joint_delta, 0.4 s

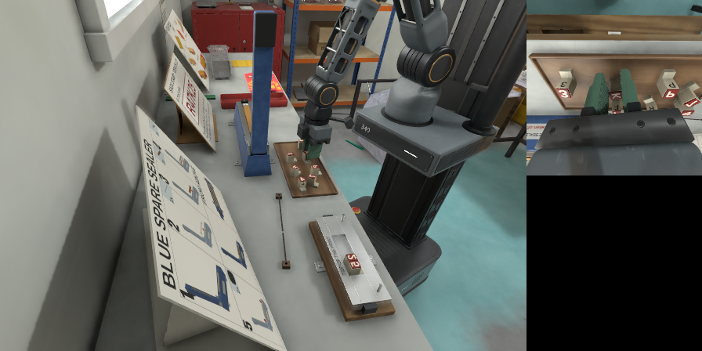R joints 10 29 130 0 21 1, 395 -57 33, 1 0 -100, 19 98 0, 20. Torso joints 483. Base. Camera 924 498 511, -43 -67 -61, -85 52 3

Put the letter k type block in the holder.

R500492502500507500480
